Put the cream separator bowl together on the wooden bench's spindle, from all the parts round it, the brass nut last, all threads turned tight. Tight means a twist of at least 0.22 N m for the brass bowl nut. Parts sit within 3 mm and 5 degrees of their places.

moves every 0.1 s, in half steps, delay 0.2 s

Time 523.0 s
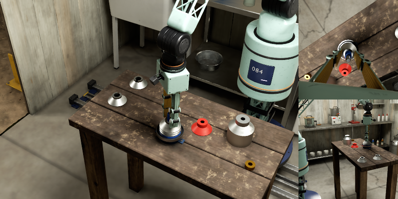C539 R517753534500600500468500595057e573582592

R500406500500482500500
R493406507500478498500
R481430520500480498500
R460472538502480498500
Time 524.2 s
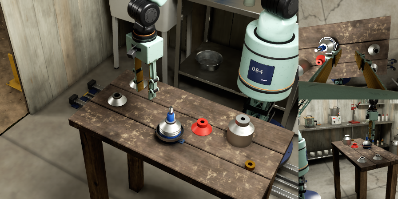C539 R491739560501600499430502572059e563577612

R414536587501470504500
R419544582503470504500
R428558572503472504500
R447566554503478504500
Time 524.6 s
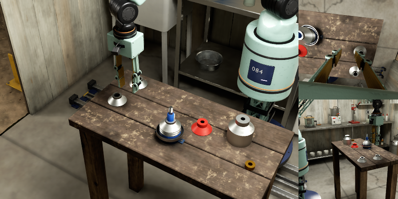C539 R473747579501600499416502554059e550583620

R469560532503486504500
R488544512
R496526503
R502510500501500504500
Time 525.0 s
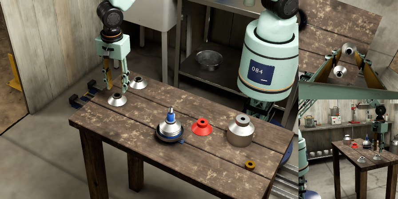C539 R461760591502600499408502539059e538593625

R500504498
hold
hold
hold
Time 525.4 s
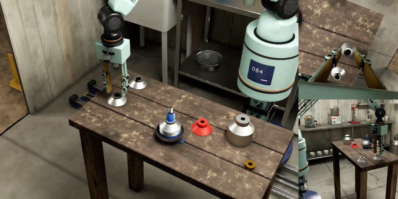C539 R461763591500600500408500539059e537594624

R502516500
R502532500
R500532498
R500516500
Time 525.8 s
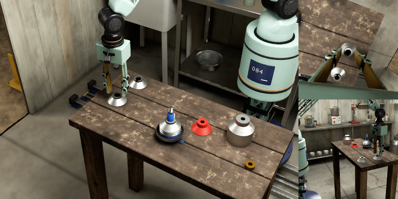C539 R461767591500600500408500539059e535596623

R500504500
hold
hold
R500500500500500500473
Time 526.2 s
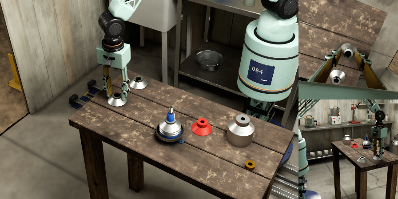C539 R461769591500600500408500539059e535598623

hold
hold
hold
hold
hold
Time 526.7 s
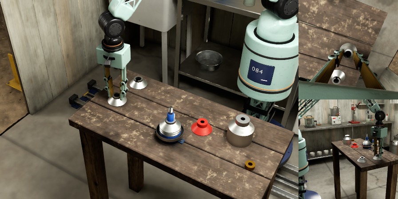C539 R461769591500600500408500539042e535598623

hold
hold
R500480500
R504454497500502500500
R514420489500512500500
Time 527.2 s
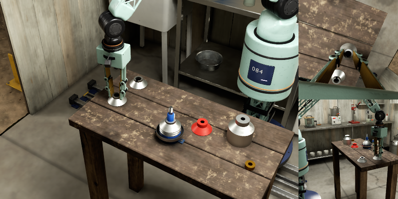C539 R461768591500600500408500539041e535597623

R524402475500524500500
R543404458502530498500
R558418441502530498500
R572440426502532498500
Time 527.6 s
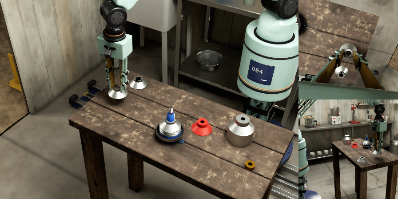C539 R463753589499600500412499547041e543588624

R579452419500532498500
R580462416499530496500
R583464418499530496500
R582462416497532496500
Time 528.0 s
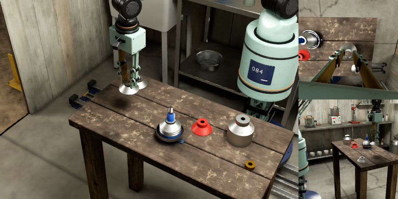C539 R480738571498600501428498569041e561577617

R582462416497532496500
R582462416497532496500
R581466418499532496500
R579470421499530496500
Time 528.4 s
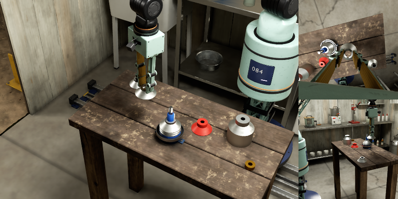C539 R498729554499600501447499585041e573571610

R574482424497528496500
R556514441498524498500
R536548463498520498500
R517562481497514496500
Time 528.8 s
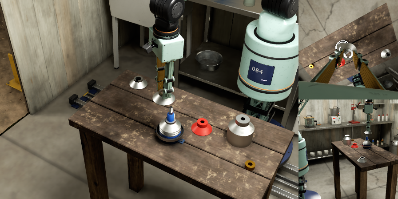C539 R514724537499600501467499594041e582570602

R505552495497508496500
R500532500
R500516500
R500504500
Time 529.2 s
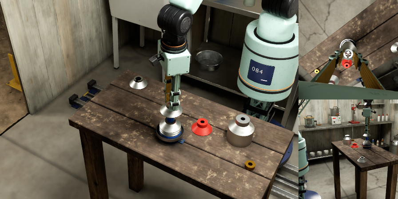C539 R517736534500600501476499597041e579575598

hold
R500500500
hold
R500504500
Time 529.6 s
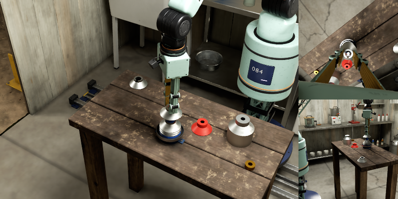C539 R517737534500600500476500597041e579575597

R500518500
R500534500
R500542500
R500540500
R500536500
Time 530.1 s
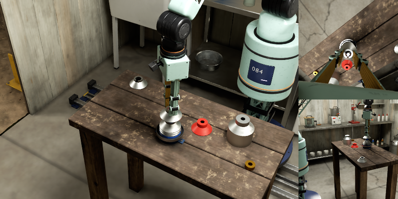C539 R517742533501600501476500597041e576578595

R500534500
R500526500
R500514500
R500504500
